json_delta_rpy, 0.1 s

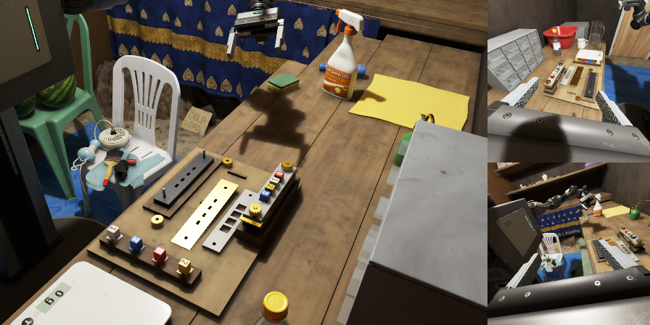R 364 -262 332, -4 98 -20, 100 3 -2, 110. L 553 342 260, 29 -89 -36, -94 -20 -26, 110. Camera 925 -532 655, -32 72 -61, 90 43 5

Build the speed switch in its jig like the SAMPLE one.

{"right": {"position": {"x": 0.1, "y": 0.0, "z": 0.1}}}
